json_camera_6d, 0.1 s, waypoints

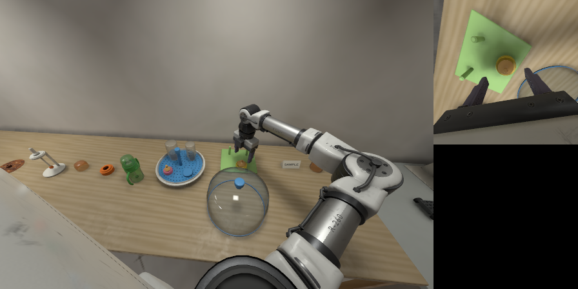R 128 51 705, 0 75 66, 60 52 -60, 78. Base. Head 26 41. Camera 593, 0 -76 -65
{"arm": {"position": [0.128, 0.051, 0.705], "rotation": [0.797, -0.397, 0.455, 0.604, 0.523, -0.601], "gripper": 0.078}, "base": [0.000, 0.000, 0.000], "head": [0.456, 0.713]}

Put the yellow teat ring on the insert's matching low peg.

{"arm": {"position": [0.127, 0.051, 0.704], "rotation": [0.794, -0.403, 0.455, 0.607, 0.520, -0.601], "gripper": 0.078}, "base": [0.000, 0.000, 0.000], "head": [0.451, 0.713]}
